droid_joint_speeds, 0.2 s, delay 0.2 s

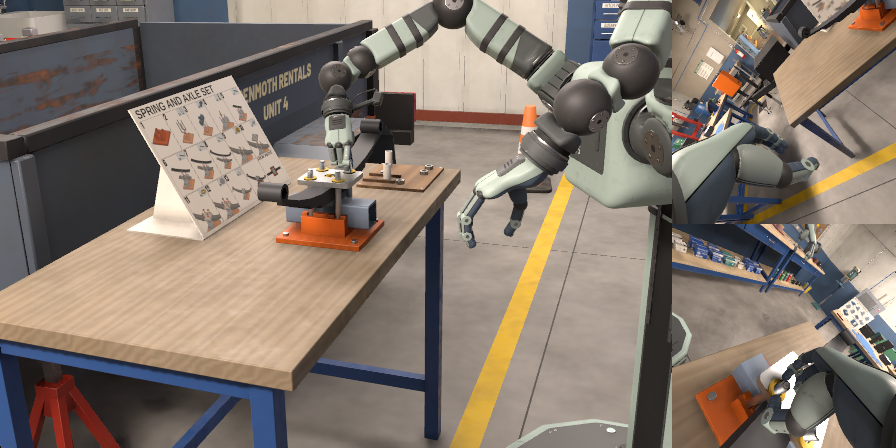R joints 135 26 6 81 -25 -55 -67, 534 -218 927, -11 1 -99, 25 97 -1, 14, tips 14 20 91, 14 57 92, 5 37 54, -8 35 49. L joints 168 10 -44 117 -36 -22 -38, 433 380 998, 0 0 -100, -97 25 0, 40, tips 37 -22 103, 17 -75 105, 6 -75 107, -11 -74 102. Torso joints 634. Base. Camera 791 1357 1388, -13 -93 -34, -99 15 -3

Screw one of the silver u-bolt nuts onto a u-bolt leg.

[0.00, 0.00, 0.00, 0.00, 0.00, 0.00, 0.00, 0.72, 0.000, 0.000, 0.000, 0.000, 0.000, 0.000, 0.000, -0.004, 0.015, 0.000, 0.000, 0.000, 0.00, 0.00, 0.00, 0.00, 0.00, 0.00, 0.00, 0.50, 0.000, 0.000, 0.000, 0.000, 0.000, 0.000, 0.000, 0.000, 0.000, 0.000, 0.000, 0.000, 0.000, 0.000, 0.000, 0.00]
